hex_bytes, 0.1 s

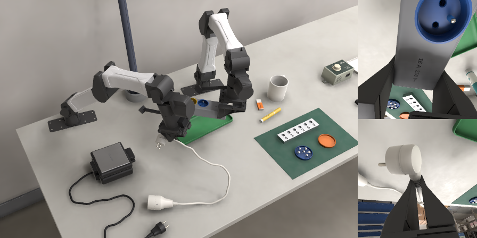R -15 1143 1002, 28 96 -6, 43 -7 90, 10. L 177 1151 1152, 0 100 -3, 15 3 99, 58. Camera 1288, 1 72 69, 100 -2 0

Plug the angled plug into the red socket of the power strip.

7E485A77A76878B8EEFFB8018008007FA7ED7FE5D4
